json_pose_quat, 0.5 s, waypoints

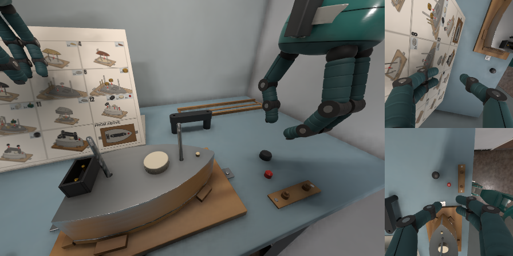R 344 -174 133, 0 0 -100, -98 -18 0, 26, tips 0 -22 146, 12 21 147, -12 21 146. L 476 241 192, 0 0 -100, -93 -36 -1, 40, tips 0 30 146, 12 -27 146, -12 -28 147. Base. Head -8 32. Camera 196 -13 224, 84 -12 -53, -14 -99 0
{"right": {"position": [0.344, -0.174, 0.133], "rotation": [0.000, 0.767, -0.642, -0.001], "gripper": 0.026, "thumb": [0.000, -0.022, 0.146], "index": [0.012, 0.021, 0.147], "middle": [-0.012, 0.021, 0.146]}, "left": {"position": [0.476, 0.241, 0.192], "rotation": [0.003, -0.824, 0.566, -0.001], "gripper": 0.040, "thumb": [0.000, 0.030, 0.146], "index": [0.012, -0.027, 0.146], "middle": [-0.012, -0.028, 0.147]}, "base": [0.000, 0.000, 0.000], "head": [-0.140, 0.557]}

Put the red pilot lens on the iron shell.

{"right": {"position": [0.345, -0.182, 0.052], "middle": [-0.012, 0.021, 0.147]}, "left": {"position": [0.476, 0.242, 0.191], "gripper": 0.041, "thumb": [0.000, 0.030, 0.145], "index": [0.012, -0.028, 0.146]}, "head": [-0.141, 0.556]}
